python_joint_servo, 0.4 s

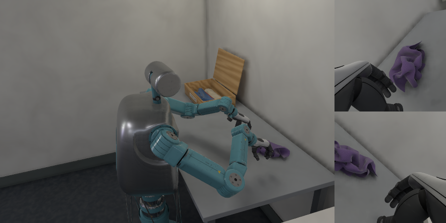R joints 61 25 -56 105 21 -87 56, 579 -101 99, 12 1 -99, 99 3 13, 30, tips 15 25 124, 21 69 125, 4 69 125. L joints 59 26 -47 102 27 -91 46, 580 138 104, 1 0 -100, -100 3 -1, 24, tips 15 -27 124, 21 -66 125, 4 -66 125. Torso joints 260. Base. Camera -17 -1162 963, 11 89 -44, 98 -17 -8
right.servo_j([1.071, 0.440, -0.985, 1.833, 0.364, -1.515, 0.975])
right.gripper.move(0.030)
right.move_thumb(0.015, 0.025, 0.124)
right.move_index(0.021, 0.069, 0.125)
right.move_middle(0.004, 0.069, 0.125)
left.servo_j([1.037, 0.452, -0.822, 1.786, 0.476, -1.586, 0.809])
left.gripper.move(0.024)
left.move_thumb(0.015, -0.027, 0.124)
left.move_index(0.021, -0.066, 0.125)
left.move_middle(0.004, -0.066, 0.125)
torso.move(0.260)
base.move(0.000, 0.000, 0.000)

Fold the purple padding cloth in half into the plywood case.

right.servo_j([1.079, 0.344, -1.024, 1.596, 0.187, -1.209, 0.952])
right.move_index(0.021, 0.070, 0.125)
left.servo_j([1.135, 0.396, -0.801, 1.472, 0.523, -1.392, 0.622])
